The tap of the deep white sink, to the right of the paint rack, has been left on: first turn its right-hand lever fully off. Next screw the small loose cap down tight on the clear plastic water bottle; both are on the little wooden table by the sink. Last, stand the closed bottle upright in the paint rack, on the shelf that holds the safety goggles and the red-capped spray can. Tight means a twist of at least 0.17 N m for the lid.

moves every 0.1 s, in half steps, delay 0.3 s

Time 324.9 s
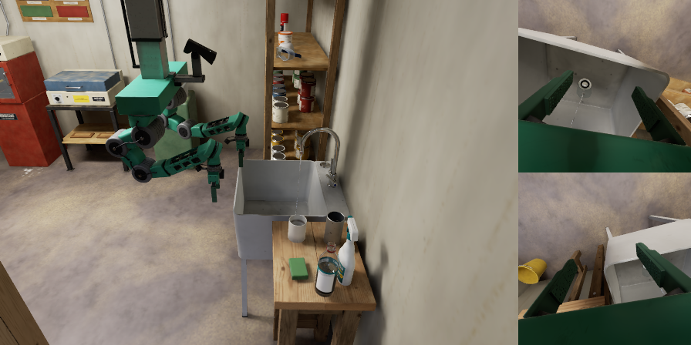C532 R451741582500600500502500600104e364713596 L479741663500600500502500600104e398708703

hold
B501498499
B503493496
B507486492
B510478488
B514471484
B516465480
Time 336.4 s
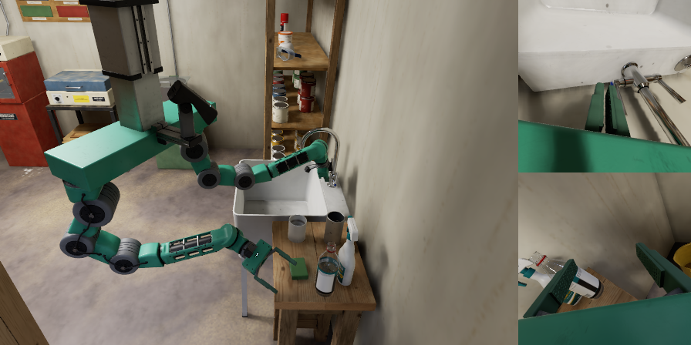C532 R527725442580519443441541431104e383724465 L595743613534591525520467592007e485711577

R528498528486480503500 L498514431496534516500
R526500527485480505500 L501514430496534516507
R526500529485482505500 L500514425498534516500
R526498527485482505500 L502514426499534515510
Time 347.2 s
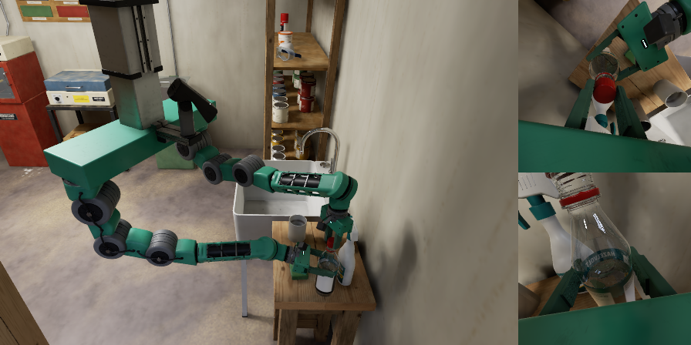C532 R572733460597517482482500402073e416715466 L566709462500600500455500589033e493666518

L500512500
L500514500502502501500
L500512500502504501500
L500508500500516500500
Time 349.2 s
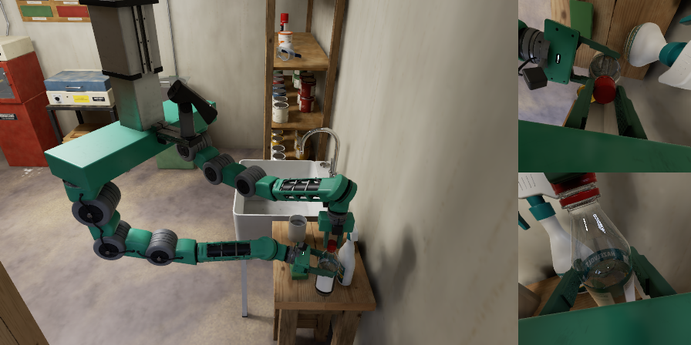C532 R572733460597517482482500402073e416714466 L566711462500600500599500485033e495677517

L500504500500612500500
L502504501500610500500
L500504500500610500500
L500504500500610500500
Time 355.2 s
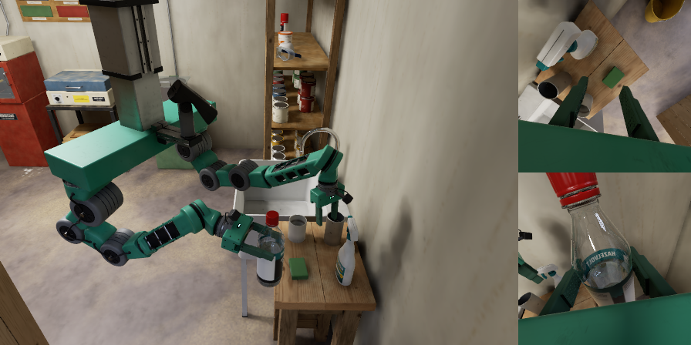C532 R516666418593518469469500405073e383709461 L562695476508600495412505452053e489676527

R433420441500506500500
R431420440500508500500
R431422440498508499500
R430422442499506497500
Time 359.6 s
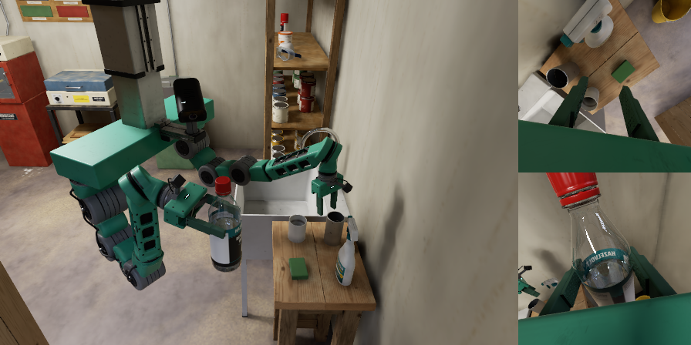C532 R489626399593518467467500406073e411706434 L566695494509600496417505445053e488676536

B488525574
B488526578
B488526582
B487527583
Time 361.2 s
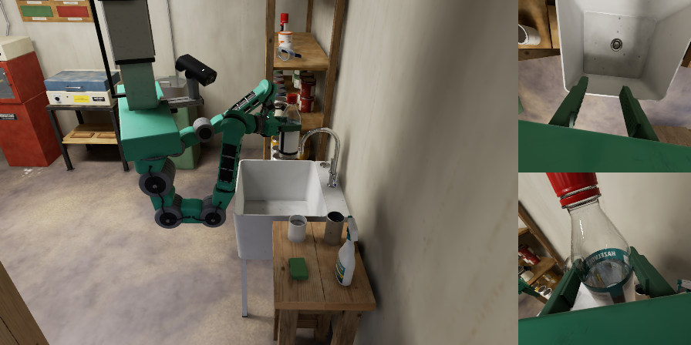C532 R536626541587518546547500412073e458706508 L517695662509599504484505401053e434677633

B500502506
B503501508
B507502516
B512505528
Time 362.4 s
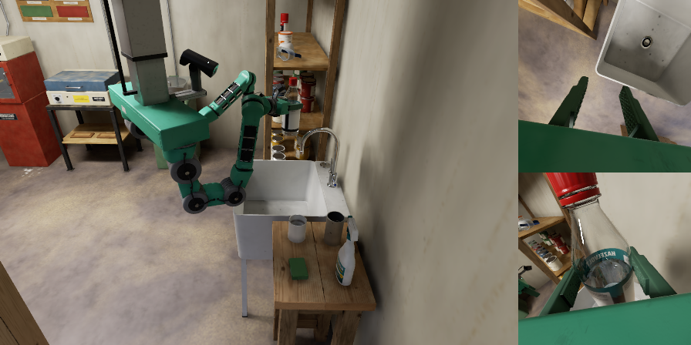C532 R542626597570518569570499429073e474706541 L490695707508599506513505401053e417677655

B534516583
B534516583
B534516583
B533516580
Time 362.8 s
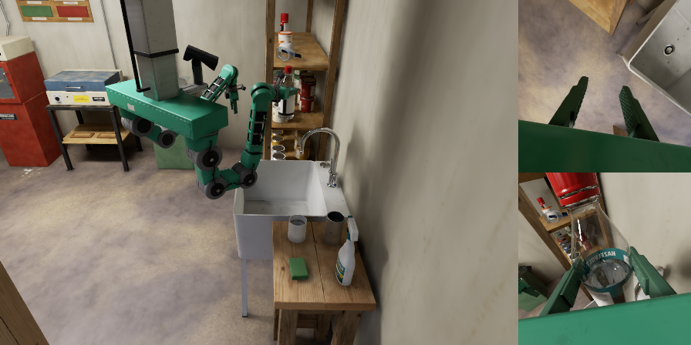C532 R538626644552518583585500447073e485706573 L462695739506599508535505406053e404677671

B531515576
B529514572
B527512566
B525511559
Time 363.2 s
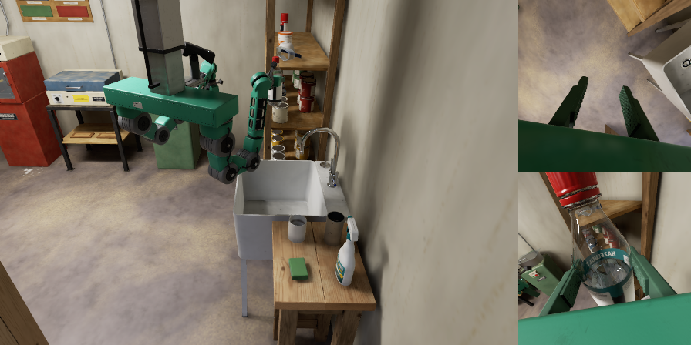C532 R524626690531518593595500468073e489706608 L427695765504599509556505417053e386677684

B521509550
B517507541
B513506531
B509504522
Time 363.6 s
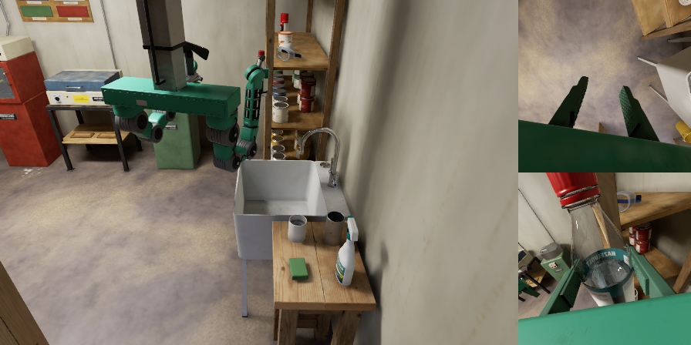C532 R505626723513518598599500487073e486706637 L396695778503599510571505429053e370677692

B505502511
hold
hold
hold
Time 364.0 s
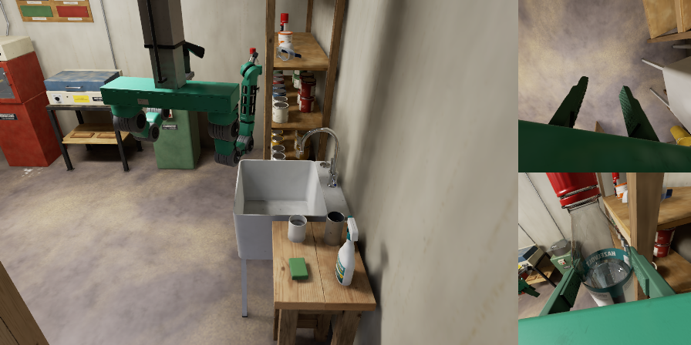C532 R494626736505518598600500495073e482706652 L381695782502599510576505435053e361677695

hold
R504496501
R527486499500508500500
R554470497500516500500
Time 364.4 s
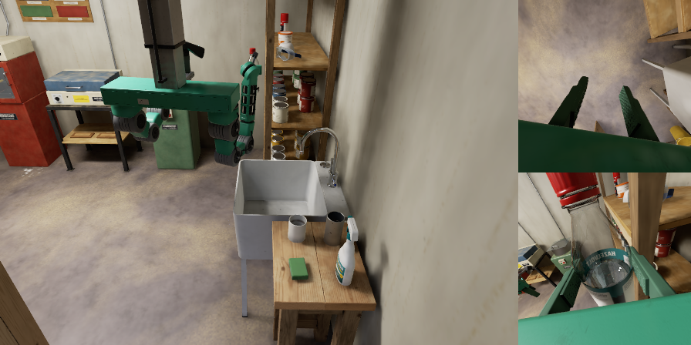C532 R495626736505518598600500495073e482706652 L381695782502600510576505435053e361676695

R583456497500524500500
R603446496501532498500
R611440494503536499500
R613438493503536499500
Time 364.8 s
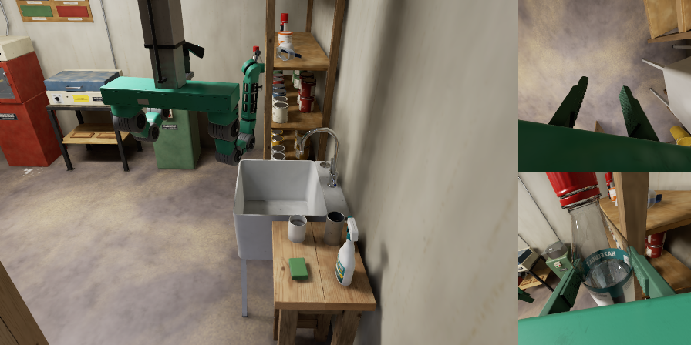C532 R502622736512518598599500488073e484704654 L381695782502600510576505436053e361676695

R612436497502538501500
R610436503500538500500
R607434513501538498500
R603434522501538498500
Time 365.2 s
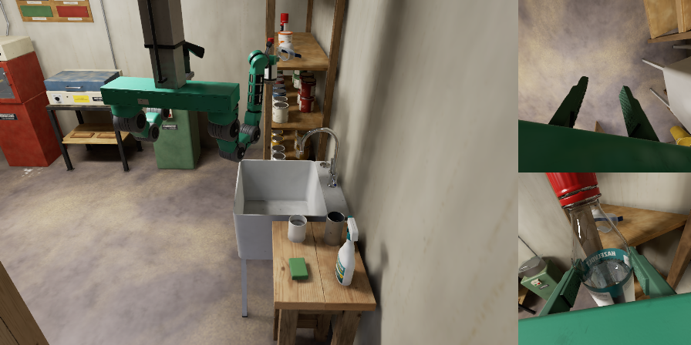C532 R524611735535518592594499465073e490693657 L381695782502600510576505436053e361677695

R595436538503534499500
R586438554503528499500
R576456569500516500500
R569474577500506500500
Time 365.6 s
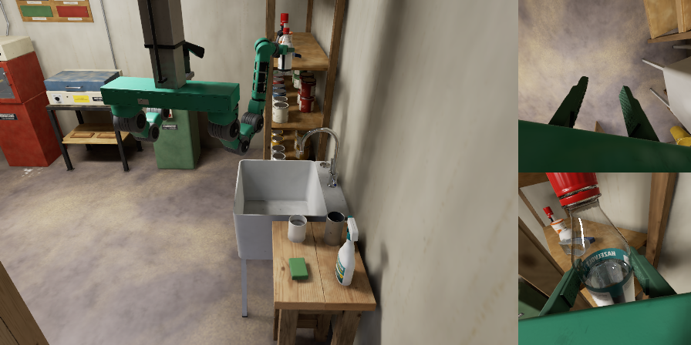C532 R546598738558518580581499441073e495679663 L381695782502599510576505436053e361677695

R567492580
R566498582
R568502583501500498500
R568502583
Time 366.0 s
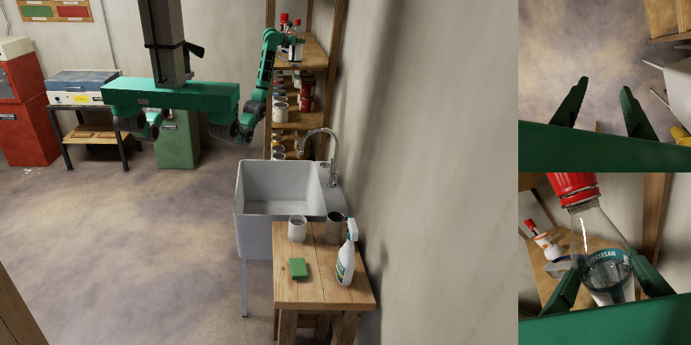C532 R562591752566518573575500433073e498665669 L381695782502599510576505436053e361677695

R568502583
R564500581
R558502572
R548502562
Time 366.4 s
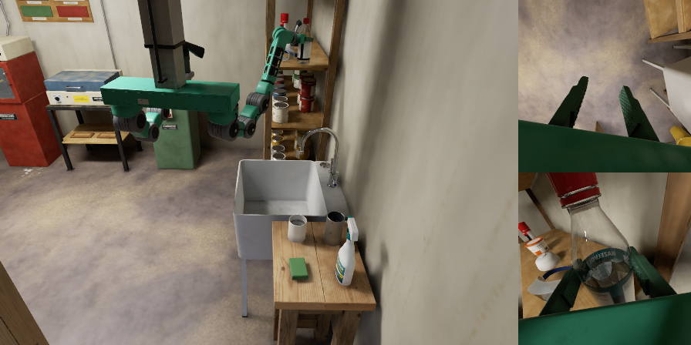C532 R574591767566518573574500433073e502655672 L381695782502599510576505436053e361677695

R532510543
R518518527
R507528512
R502528504
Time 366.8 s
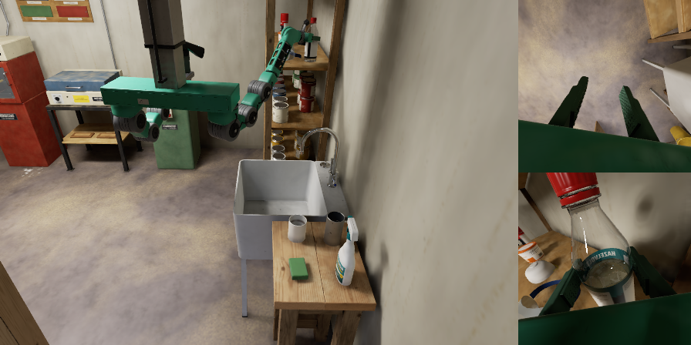C532 R588593783566517573574500433073e504639673 L381695782502600510576505436053e361677695

R500520500
hold
R501508503
hold
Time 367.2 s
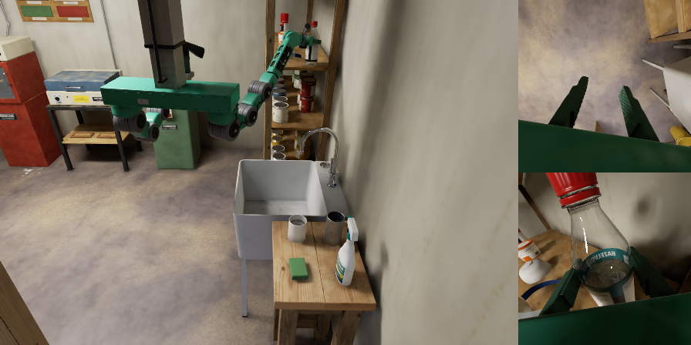C532 R589598785566518573575500433073e504639673 L381695782502600510576505436053e361676695

hold
R502506504500500500510
R502504504500500500527
hold
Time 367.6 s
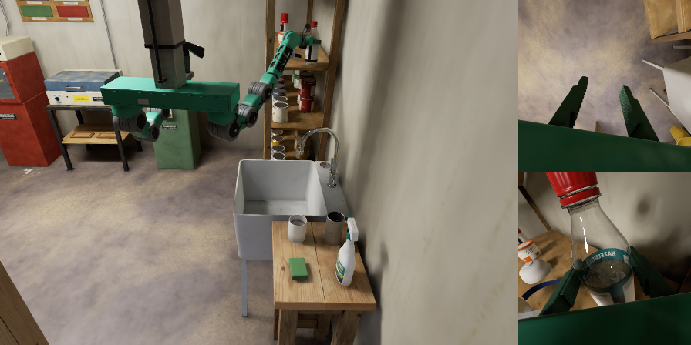C532 R589598785566517574575500433073e504641673 L381695782502600510576505436053e361676695

R501504503
hold
hold
hold
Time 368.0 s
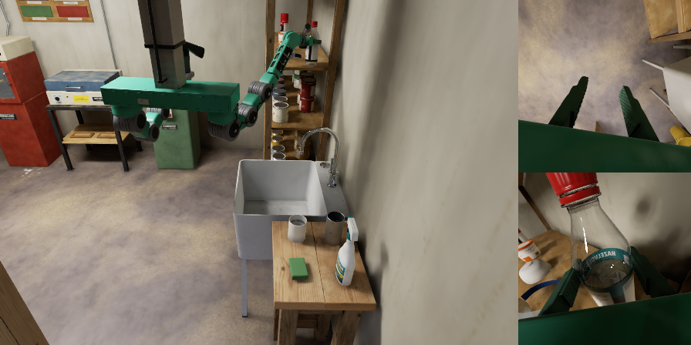C532 R589598785566517573575500433077e504640673 L381695782502600510576505436053e361677695

hold
hold
R498500496500500500504
R487500484
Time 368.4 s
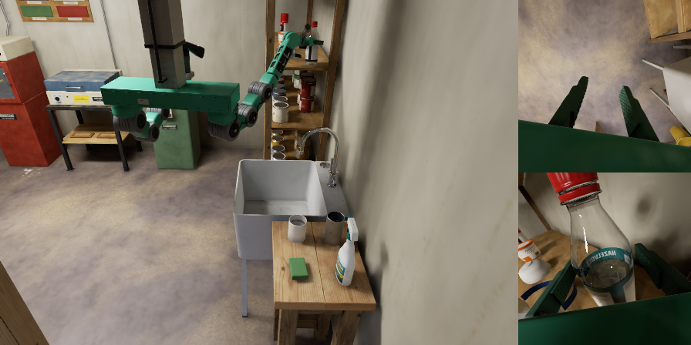C532 R589598785566517574575500433100e504641674 L381695782502600510576505436053e361676695

R474498471
R463496459
R457494453
R448494444
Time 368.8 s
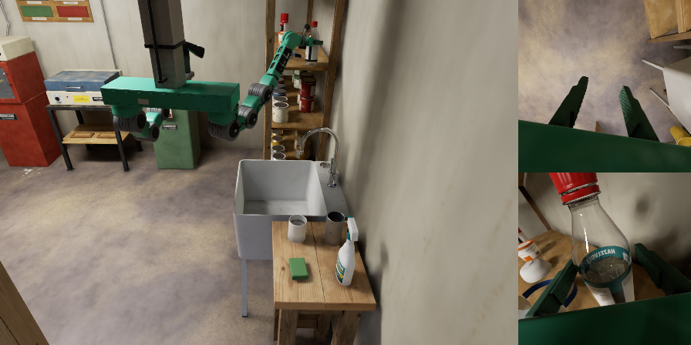C532 R588598784566517574575500433100e504643674 L381695782502600510576505436053e361676695

R443496438
R439496433
R440496434
R450496445
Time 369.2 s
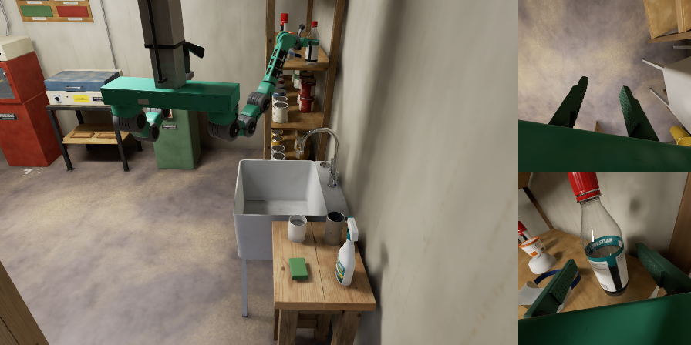C532 R578597773566517574575500433104e503655673 L381695782502600510576505436053e361676695

R466498461
R483498479
hold
R499500502
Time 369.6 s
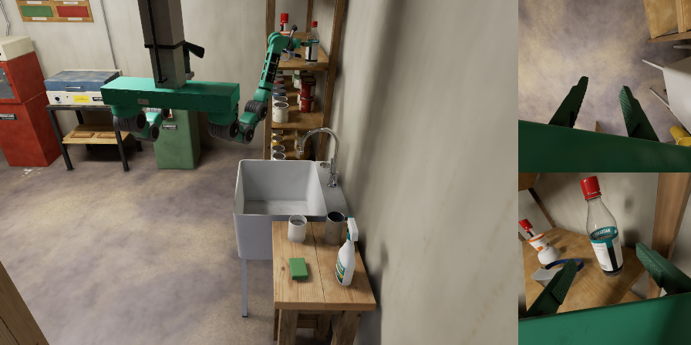C532 R567596760566517574575500433104e500665671 L381695782502600510576505436053e361676695

hold
hold
hold
hold
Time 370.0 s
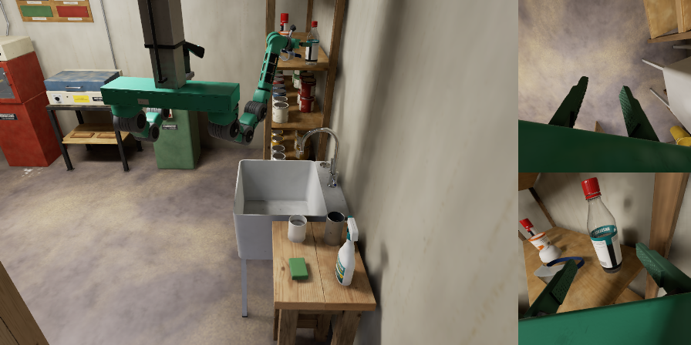C532 R566596759566517574575500433104e499666670 L381695782502600510576505436053e361676695

hold
hold
hold
hold
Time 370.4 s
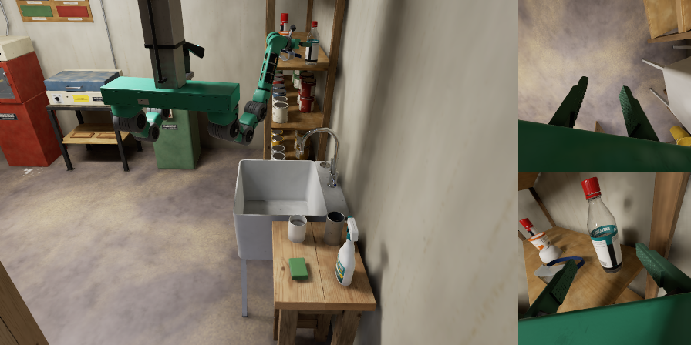C532 R566596759566517574575500433104e499666670 L381695782502600510576505436053e361676695

hold
hold
hold
hold
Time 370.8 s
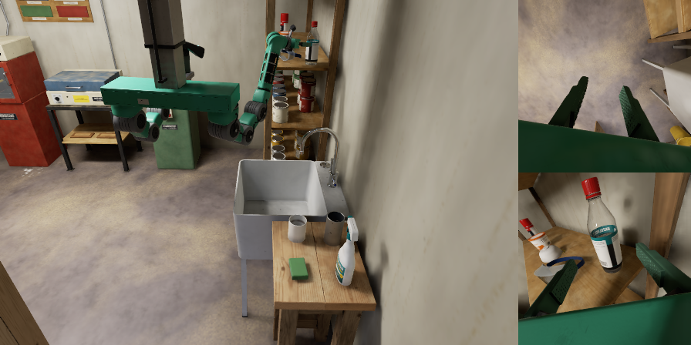C532 R566596759566517574575500433104e499666670 L381695782502600510576505436053e361676695

hold
hold
hold
hold
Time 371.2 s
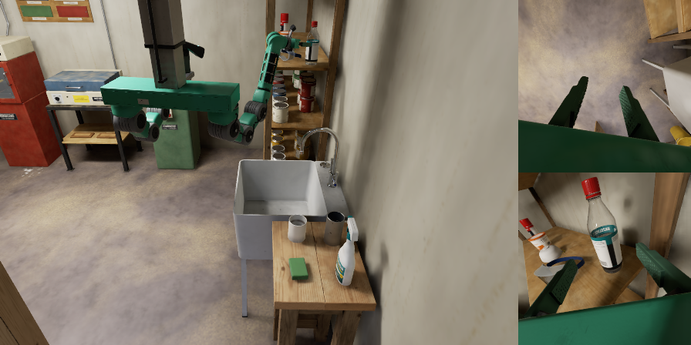C532 R566596759566517574575500433104e499666670 L381695782502600510576505436053e361676695

done
